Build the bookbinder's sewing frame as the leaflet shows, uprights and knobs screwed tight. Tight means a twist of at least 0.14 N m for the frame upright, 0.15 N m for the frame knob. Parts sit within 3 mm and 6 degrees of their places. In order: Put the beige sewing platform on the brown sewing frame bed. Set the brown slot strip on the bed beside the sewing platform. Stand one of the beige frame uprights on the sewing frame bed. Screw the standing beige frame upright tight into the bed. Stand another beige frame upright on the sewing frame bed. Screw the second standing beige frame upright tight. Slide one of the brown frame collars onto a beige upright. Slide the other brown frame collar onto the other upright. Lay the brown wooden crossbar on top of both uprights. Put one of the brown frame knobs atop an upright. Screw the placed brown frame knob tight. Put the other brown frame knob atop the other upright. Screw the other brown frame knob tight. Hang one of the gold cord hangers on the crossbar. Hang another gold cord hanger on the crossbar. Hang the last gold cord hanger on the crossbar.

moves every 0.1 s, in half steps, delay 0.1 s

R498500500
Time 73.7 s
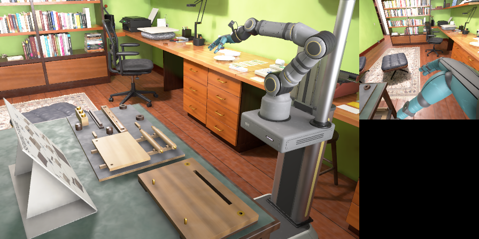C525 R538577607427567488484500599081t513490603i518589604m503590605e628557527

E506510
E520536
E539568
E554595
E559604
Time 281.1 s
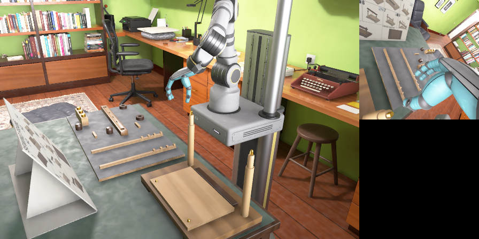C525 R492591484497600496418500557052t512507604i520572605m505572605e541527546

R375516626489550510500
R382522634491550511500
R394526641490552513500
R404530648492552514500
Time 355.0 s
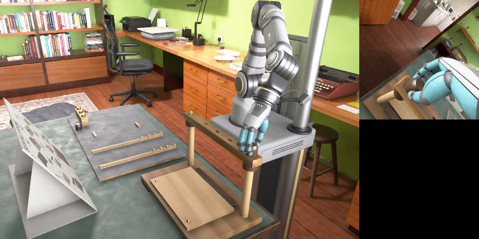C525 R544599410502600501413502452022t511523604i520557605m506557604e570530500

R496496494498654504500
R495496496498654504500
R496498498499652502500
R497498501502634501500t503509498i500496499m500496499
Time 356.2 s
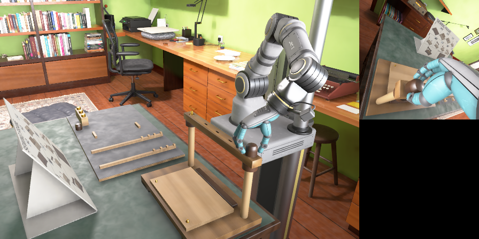C525 R543598409501600500400501502031t511518604i520561605m506562605e576537486

R503498503499348502500t501498500i500502500
R502498505497354501500m500500501
R500498504498368499500
R498498505497382501500m500501500
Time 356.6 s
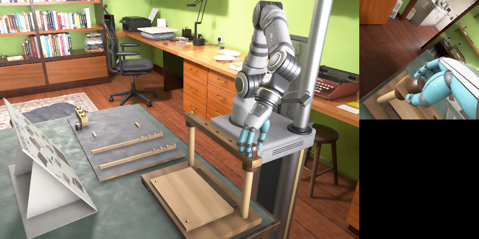C525 R544599410501600501428501430034t512516604i520563605m506563605e569529503

R497496503497392501500
R495496502497396501500
R493496501497396501500m500499500
R491496500497390501500
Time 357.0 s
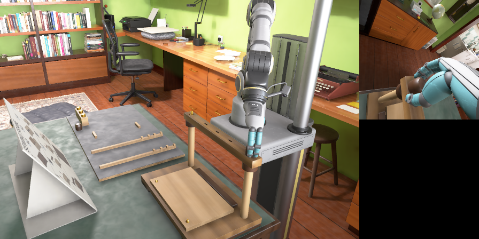C525 R544599410500600501486501401035t512516604i520563605m506564605e564527508

R494496499498376499500
R496496498496362498500
R497496497497352497500
R497496497497348497500e453552392
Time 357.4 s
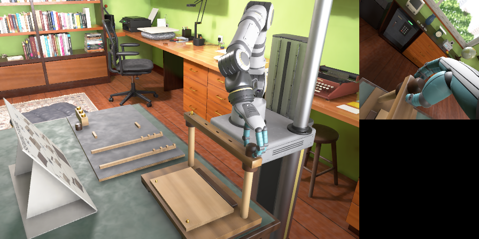C525 R544599410499600501542502409035t512516604i520563605m506564605e562529503

R496498498499346497500
R497500501499348497500
R497502503501348498500
R497502503501370498500t500505500i500496501m500495500
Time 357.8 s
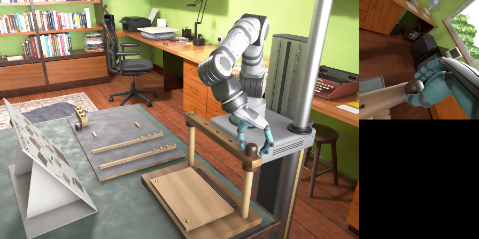C525 R544598409499600499597500477035t512516604i520563605m506563605e552541482

R497502503503410499500
R496500505503452499500i500496500m500495500
R498500504502480501500t500501500i500499500m500499500
Rt501505499i500498499m500499499
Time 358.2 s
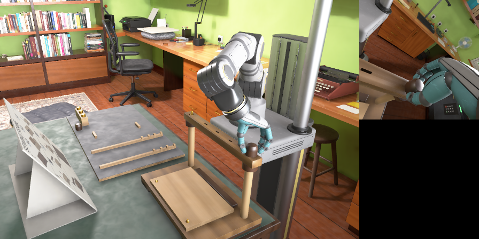C525 R543598410500600500599500516027t512519605i520559605m506558605e549550474

Rt501510498i499496499m500496498
Rt501508498i500497499m500497499
Rt501506499
Rt501508498
R498498504500524500500t501510498i499497500m499497499
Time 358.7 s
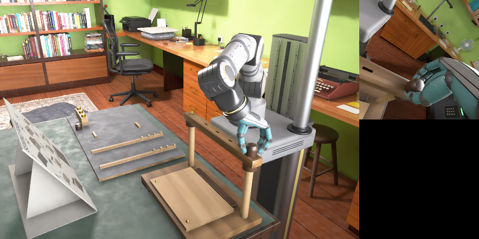C525 R543599409500600500599500517024t513520604i520557605m506557605e549550474

R498498504500566500500t501512497i499496499m499496498e519448546
R500498504500608500500t501513497i499495499m500495498
R500498504498636499500t502513496
R500498504499648497500t502515496i499493499m500494499
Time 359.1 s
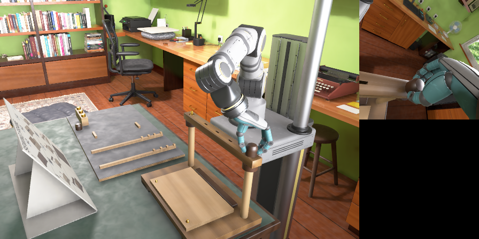C525 R543599409499600500597501474023t512521604i520556605m505557604e552541482

R500496504499652497500
R499498506499654497500
R499498506498654499500m500494498
R499498506498646499500
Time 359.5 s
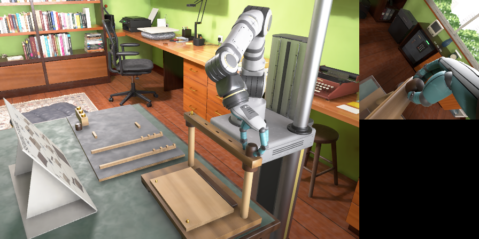C525 R543599410500600501548501412022t511522604i519556605m505557605e560530499

R499498506498630499500
R500498504498614499500
R501498503498606499500t504513497i499491497m500491497
R502498501498604499500
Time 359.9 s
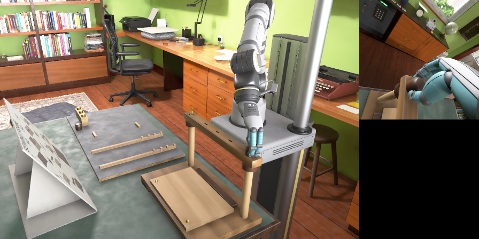C525 R543599410501600501484501401022t512524604i520558606m505558605e564527508

R502498501497604501500
R502498501497614501500
R502498501499628502500e539514451
R500498500499642502500
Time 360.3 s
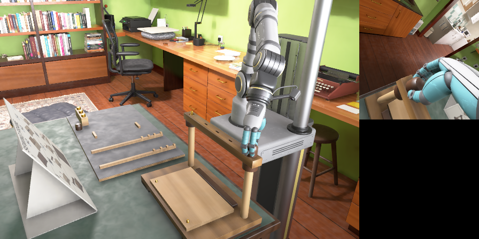C525 R543599410502600501433502426022t513524604i520558605m505558605e567528506

R500498500500650504500
R500496500500652504500
R499498502500652504500
R499498502501652503500
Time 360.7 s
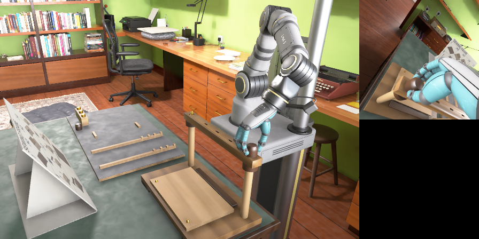C525 R543599410501600500400501496022t514523604i520557605m505557605e575535490

R499498502502652501500t501513496i499492498m500493497
R499498502502622501500t500506498i500496499m500497499
R499498502502576501500t500501500i500501500m500501500
R499498502500508500500t500499500
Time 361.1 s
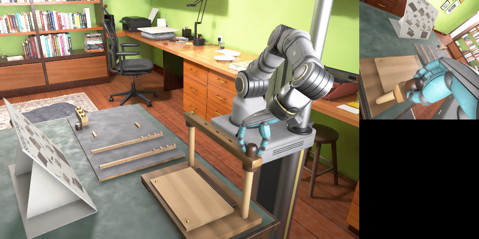C525 R543599409500600500421500561024t513521604i520558605m506557605e576547474

R498498504500442500500i500502500m500502500
R497498503500392500500t501499500i500502500m500502500
R497498503500364500500t500497500i500504500m500504500
R497500503499352502500t500495500m500504500
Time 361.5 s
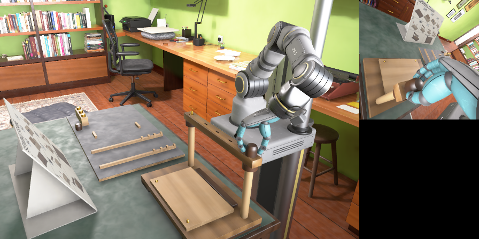C525 R543599410501600500403501526029t514519605i520561605m506560605e577539483

R497500501499348502500t499495500
R500500500499348502500
R500500500499348502500t499499500
R500498500499356502500
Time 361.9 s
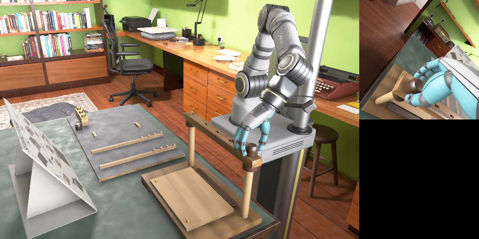C525 R543599409501600501414501449036t513515605i520563605m506563605e570530500

R497498501497370501500
R496496500497384501500
R494496499497392501500
R492496499497396501500
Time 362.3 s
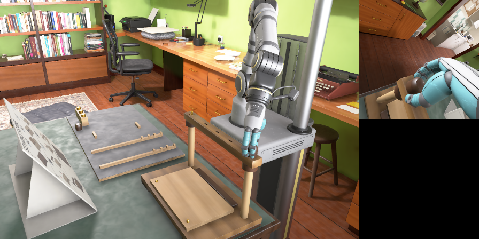C525 R543599410500600502463502407036t512515605i520563605m506563605e565528508

R492496499497396501500
R495496498496386498500
R497494497496370498500
R498496495497358497500e462532418
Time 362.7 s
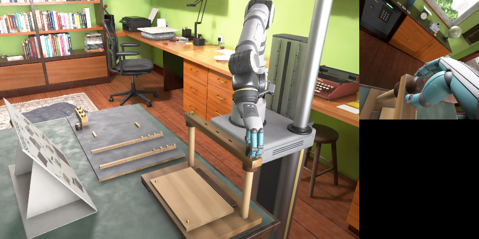C525 R543599410499600502512502401036t512515605i520563605m506563605e563528506

R498494495495350496500
R500496496497348497500
R499498497497348497500
R500500500499348497500
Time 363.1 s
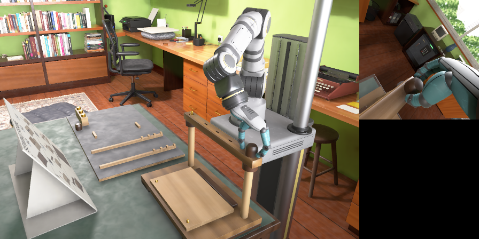C525 R543599409499600500578501438036t512515605i520563605m506563605e557533493

R497500503501352498500t500502500i500499500m500499500
R497500503501384498500t500506500i500496500m500496500
R496500505501426498500
R496500505501464498500t500505500i500496500m500495500
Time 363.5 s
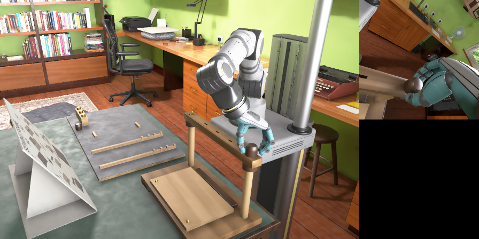C525 R543599409499600499600501506030t512518605i520561605m506561605e549547477

R498498505501488498500t500504500i500496500m500496500
R499498502501530498500t501504499i500498500m500499500e511478516
R499498502501576498500t501510498i499496499m500497499
R499498502500618500500t502515495i499493498m499494497
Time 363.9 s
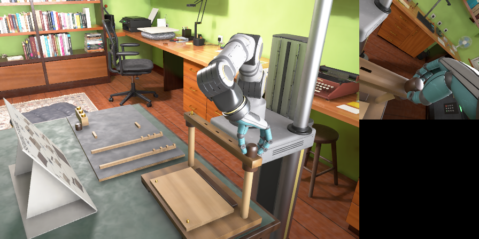C525 R543599409500600500600500503023t512522604i520558605m506557605e549548476

R498498504500640500500
R498498504500650500500t502515495i499492498m500494498
R500498504498652499500t502515496i499492498
R500498504498652499500m500495499
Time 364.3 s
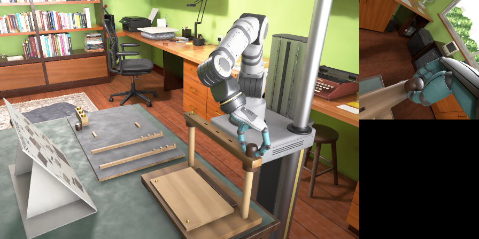C525 R543599409500600501575501434021t512523604i520557605m505555604e556534492

R500498504498652499500
R500498504498642499500
R501498503498628499500
R502498501496614498500
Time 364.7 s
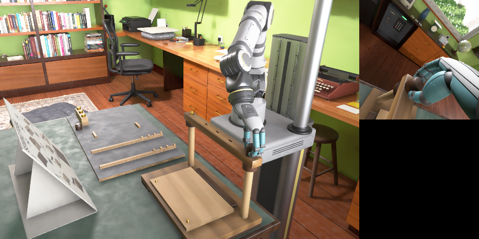C525 R543599410500600502507502400021t511523604i521557605m505556604e563528505

R504498500496606500500
R505498498497604501500
R503496497497606501500
R502498496499618502500
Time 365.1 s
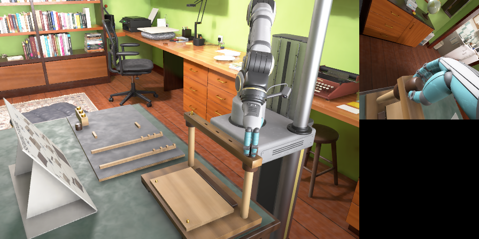C525 R543599410502600501453502412021t510524604i520558605m505556605e566528507

R502496496499632502500t505514496i498491498e544520439
R500496496498644504500
R500496496498652504500
R500496496500654504500
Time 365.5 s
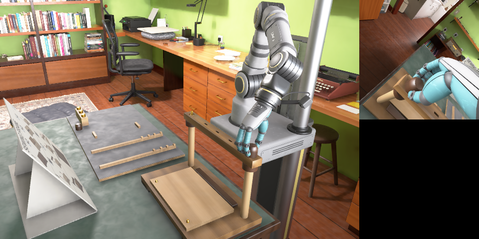C525 R543599410502600500407502464021t511523604i520557605m505556604e572531497

R500498496501654503500
R500498496501652503500
R501498498502644501500
R501498498502606501500
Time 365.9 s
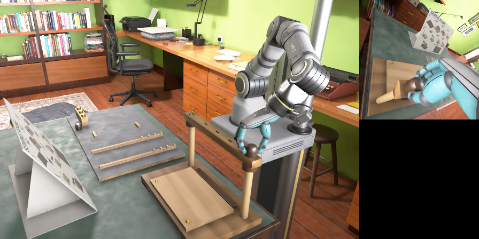C525 R543599409501600499410501543021t511523604i520557605m505556605e577543478

R500498500502564501500
hold
hold
hold
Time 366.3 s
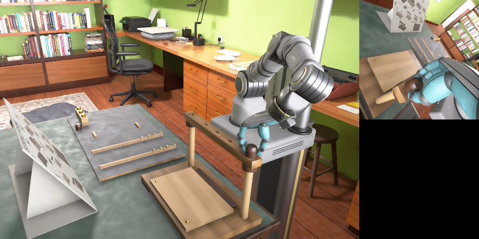C525 R543599409500600500425500566021t512523604i520557605m505556605e576550472

hold
R497498501500498500500t503511497i499494498m500496499
R497498501500490500500t501504500i500498500m500499500
R497498501500452500500t500499500i500501500m500501500
R497498501498408499500t500499500i500501500m500501500
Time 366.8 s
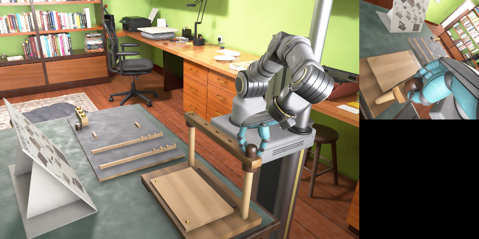C525 R543599409500600500421500562023t512522605i520558605m505556605e576549473

R497498501500370500500t500498500i500502500m500502500
R501498503500352500500t500498500i500502500m500502500
R501498503499346502500t500495500i500505500m500505500
R501498503499344502500t500495500i500503500
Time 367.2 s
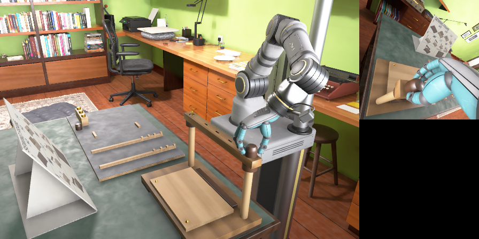C525 R543599409501600500400501496029t512519605i520561605m505560605e576535490

R500500504500344500500
R500500504500346500500t500499500
R500498504498360499500m501501500
R497496503496376500500
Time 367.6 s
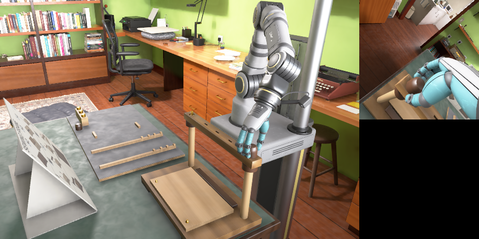C525 R544599409501600502435502424035t512515604i520563605m505563605e568528505

R493494501496390500500
R491496500497396501500
R492496499497398501500
R495496498497394501500
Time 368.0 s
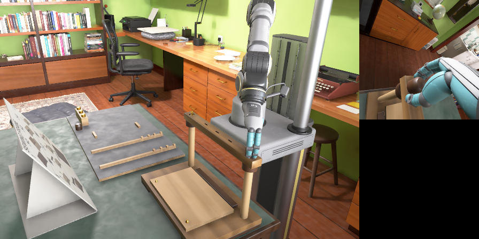C525 R543599410500600502487502401035t512516604i520563605m506564605e564528507

R495496496496380498500
R497496497497364497500
R497496497497352497500e457540405
R497496497497346497500
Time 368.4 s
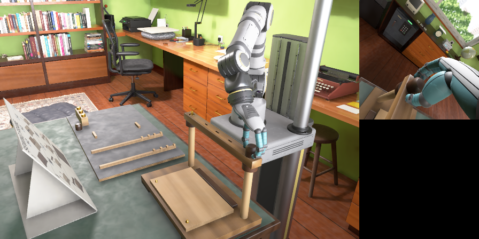C525 R543599409499600501551502414035t512516604i520563605m506564605e559531498

R498498499497344497500
R498500499499344497500
R497500501502344496500
R497500503503350499500t501503500i500497500m500497500
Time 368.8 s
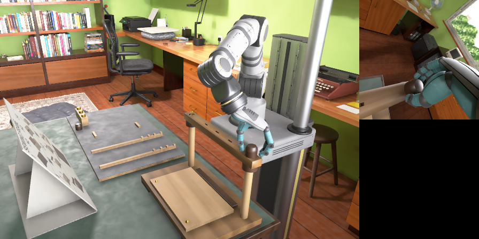C525 R543599408499600499598501479035t512516604i520563605m506564605e551542481

R496500505503386499500t501505500i500495500m500495500
R498500505503430499500t500505500i500495500m500495500
R498500505503468499500t500505500i500495500m500495500
Rt500502500i500499500m500499500
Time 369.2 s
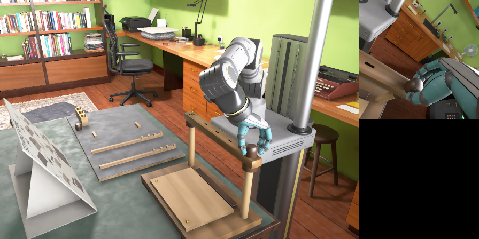C525 R543599409500600499596500528026t513520605i520558605m506558605e548554471

Rt501507498i500497499m500498499
Rt501513496i499494498m499495498
Rt501516496i499493498m499494498
Ri499492498m500493498
